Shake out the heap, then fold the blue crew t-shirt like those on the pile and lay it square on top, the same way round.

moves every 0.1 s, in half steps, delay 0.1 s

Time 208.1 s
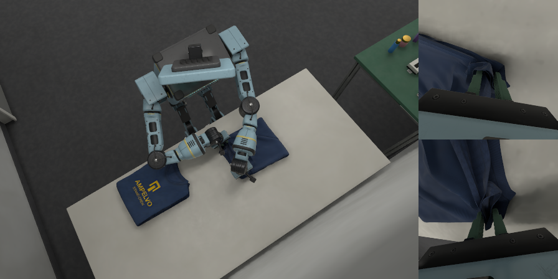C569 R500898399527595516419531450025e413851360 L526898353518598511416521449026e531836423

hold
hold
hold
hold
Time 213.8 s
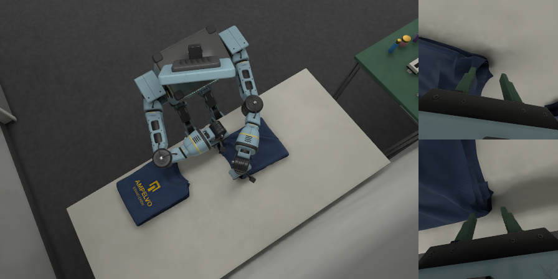C569 R492889394499600500415499448061e423840358 L519890348500600500415500448060e537832424

R511478510500500500503 L514476507500500500504
R512482505 L512482507
R509488504 L510488506
R505494503
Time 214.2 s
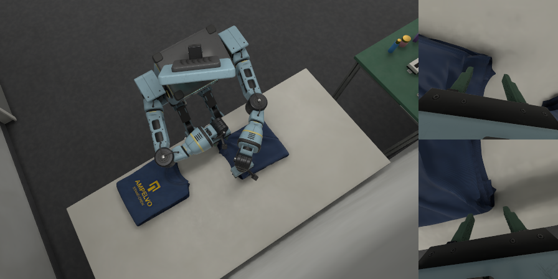C569 R494885396500600500414499448065e427838358 L522885349500600499415500448065e541831425

R500498502
L500500500
hold
hold
R502500501 L502500501 B500499500
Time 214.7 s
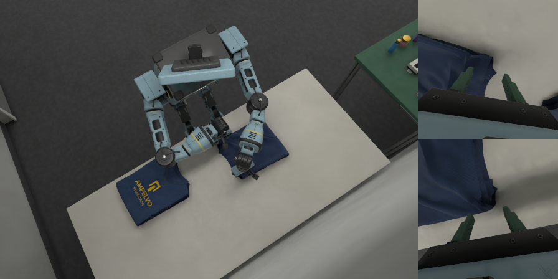C569 R495884396500600500415499448065e427838358 L522884350500600500415500448065e542830425

R507500502 L507500502 B500497500
R510500506 L510500506 B500495500
R512500507 L510500508 B500493500
R514500509 L514500509 B500491500
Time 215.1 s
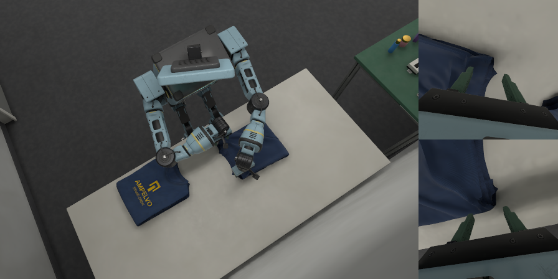C569 R495884397499600500414499448065e428838358 L522884350500600499415500448065e542831425

R517500510 L519502512 B500489500
R521500511 L520502514 B500488500
R524500515 L522500515 B500487500
R524500515502500500500 L524500515 B500486500
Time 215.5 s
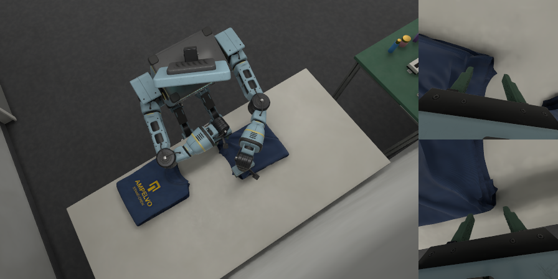C569 R495884396499600499414499448065e428838356 L522885350500600499415500448065e544831424

R527500516 L527500516 B500484500
R527500516 L527500516 B500484499
R525500517 L527500516 B500485499
R527500516 L527500516 B500485500
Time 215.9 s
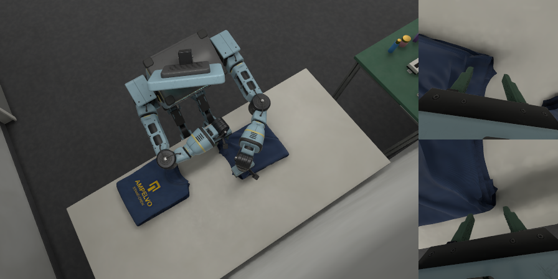C569 R495884396500600500414500448065e428839355 L522885350500600499415500448065e544832424

R527500516 L527500516 B500485500
R524500515 L524500515 B500486500
R522500513 L522500513 B500487500
R521500511 L521500511 B500488500
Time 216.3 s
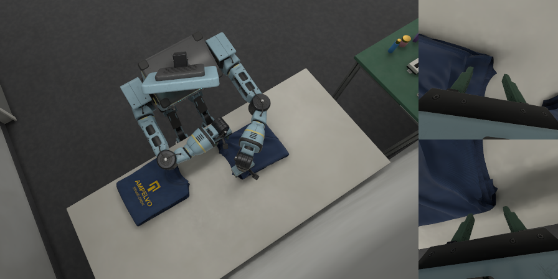C569 R495884396500600500414500448065e429839355 L522885350500600499415500448065e544832424

R519500510 L517500510 B500489500
R514500509 L514500509 B500491500
R512500507 L512500507 B500493500
R510500506 L510500506 B500495500
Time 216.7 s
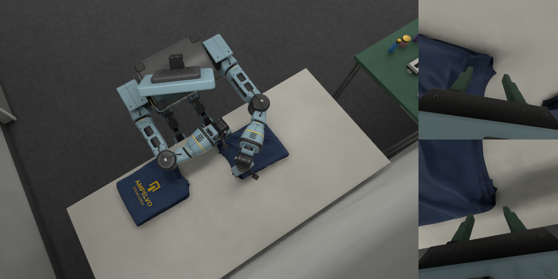C569 R494884396500600500414500448065e429839355 L522885349500600499415500448065e544833424

hold
L502500501
hold
hold
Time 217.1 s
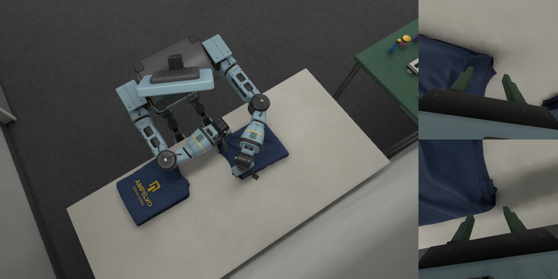C569 R495884396500600500414500448065e429839355 L522885350500600499415500448065e544833424

hold
R500508500501500498500 L500508500501500498500
R498518500503500495500 L500518500503500495500
R498530500503500495500 L500530500505500495500
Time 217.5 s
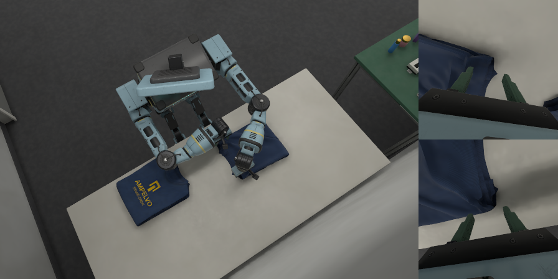C569 R495886396502600501415502448065e428840354 L522886350502600501415502448065e543833424

R498536500504500493500 L500536500504500493500
R498540500506500490500 L498540500504500491500
R498540500506500490500 L498538500506500490500
R498534500504500493500 L500534500506500492500
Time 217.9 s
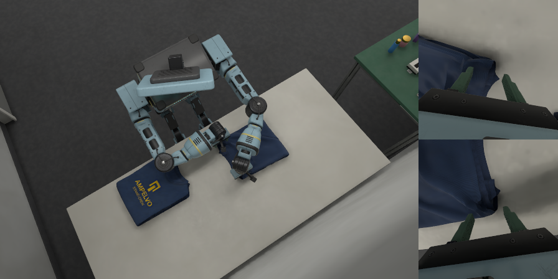C569 R494895397508600505415509448065e423846354 L522895350508600505415509448065e539836421

R498530500502500493497 L500530500504500493497
R498524500503500495497 L500524502
R498516500503500495500 L498516500501500498500
R500508500
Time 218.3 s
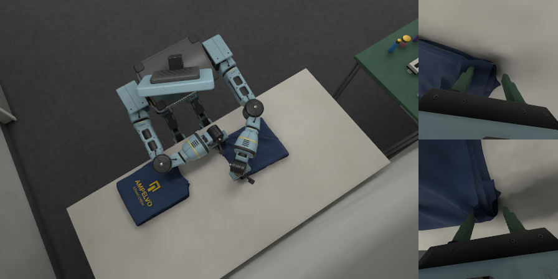C569 R494900397512599507415514448062e419850353 L522900350511599507416513448062e536838420

L500502500
hold
hold
hold
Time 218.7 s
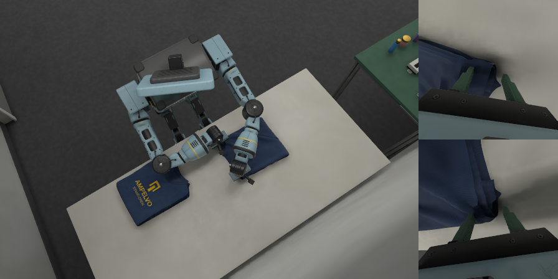C569 R494900397512599508416514448062e419851353 L522900350512599507416514448062e536838420

hold
R500502500 L500502500
R500504500 L500504500
R500506500 L500506500
R500506500 L500506500
R500506500 L500506500
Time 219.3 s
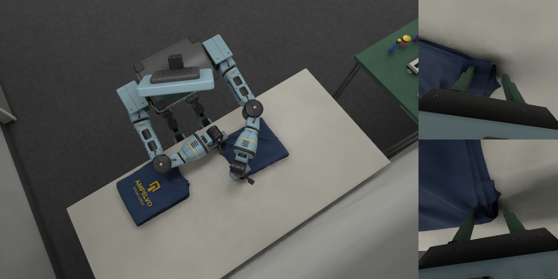C569 R494901397512599508416514448062e419851354 L522901350512599507416514448062e536839420

R500506500 L500506500
R498508500 L500508500
R498508500 L500508500
R500506500 L500508500
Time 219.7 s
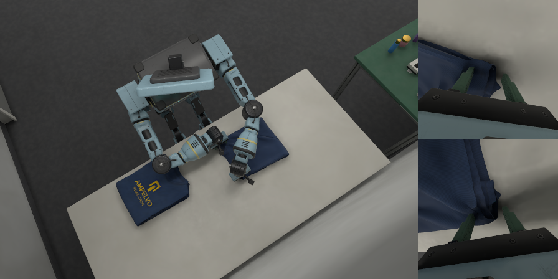C569 R494903397512599508416514448062e419852354 L522903350512599507416514448062e536840420

R500506500 L500506500
R500508500 L500506500
R500508500 L500508500
R500506500 L500508500
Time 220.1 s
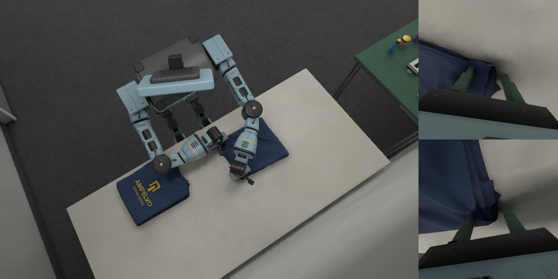C569 R494904397512599508416514448062e419853354 L522904350512599507416514448062e535840420

R500498500 L500500500
R501498498
hold
R500500500
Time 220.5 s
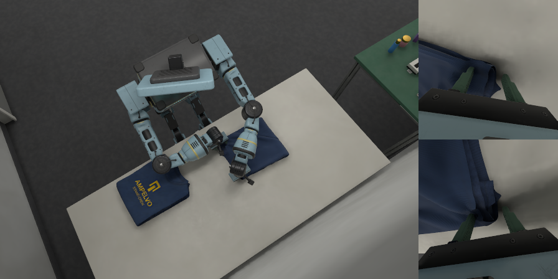C569 R494904397512599508416514448062e419853354 L522903350512599507416514448062e535840420

hold
hold
hold
R500504500 L500504500
R500506500
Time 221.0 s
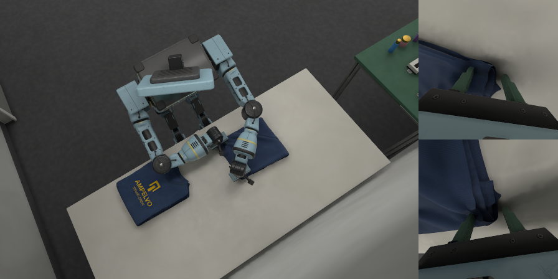C569 R494904397512599508416514448062e419853354 L522904350512599507416514448062e535840420

R502506500 L502504500
R502506500
L502506500
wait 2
R502504500500500500491 L502506501500500500491
R505504503 L505506503
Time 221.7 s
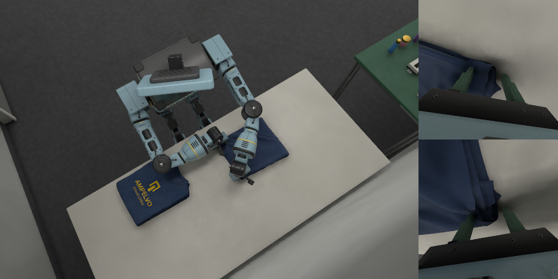C569 R494904397512599507415514448062e419853354 L522904350512599507415513448062e535840420

R509504504502500500482 L509506504502500500484
R510504506 L512504505
R507504504500500500490 L508504506500500500490
R507502504 L510504506
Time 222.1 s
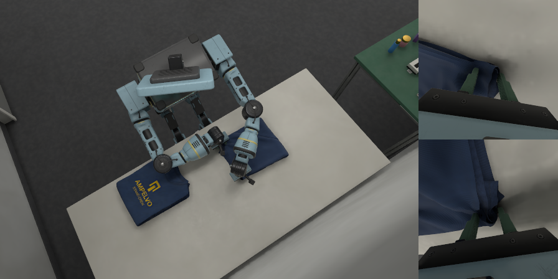C569 R495905398512599508415514449036e421853355 L524904351512599508416514448037e537840421

R509504504500500500490 L507504504500500500490
R509504504 L510504506500500500490
R507506504500500500490 L507506504500500502490
R508504506498500500490 L510506506500500502490
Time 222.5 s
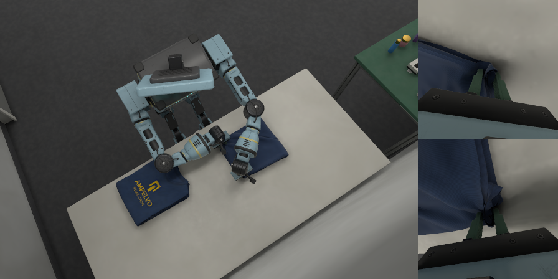C569 R497904399512599508415515449018e422853356 L525903352513599507416515448019e538840422

R508504506499500502492 L510506506500500502491
R510506506500500502492 L510506506500500500492
R507504504500500500495 L510506506500500500495
R505504503500500500495 L507506504500500500495
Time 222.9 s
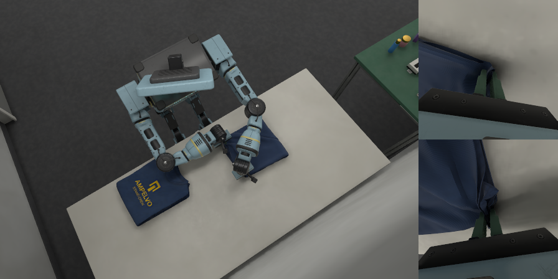C569 R499904400512599507415514449007e424853357 L527903353512599507415514449008e540840423

L504506501
hold
hold
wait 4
R500494500500500502500 L504498501500500502500
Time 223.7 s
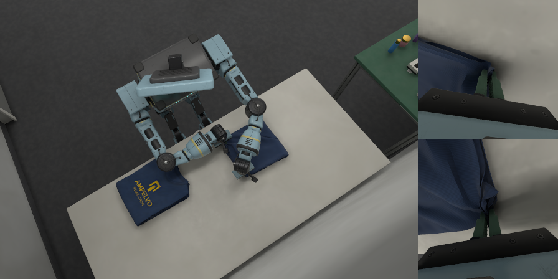C569 R499904400512599507415514449006e424853357 L527903353512599507415514448007e540840423

R502484501499498504500 L504486501499500502500
R505470503497498505500 L507474502497500505500
R505458505497500505500 L507462502497500505500
R505452505497500505500 L507456502497500505500
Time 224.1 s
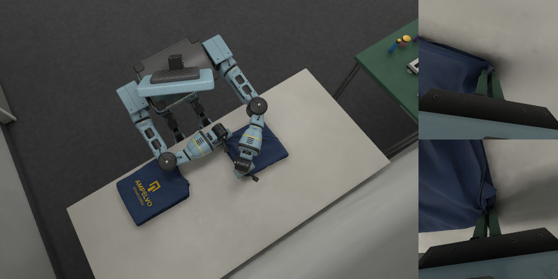C569 R500899400510599506415511448006e427850357 L528899353510599506415511448006e543837425

R508454506498500507500 L509456504497500505500
R510460506498500507500 L510460506498500507500
R510466506497500505500 L510466506
R507476504 L507474504499500502500
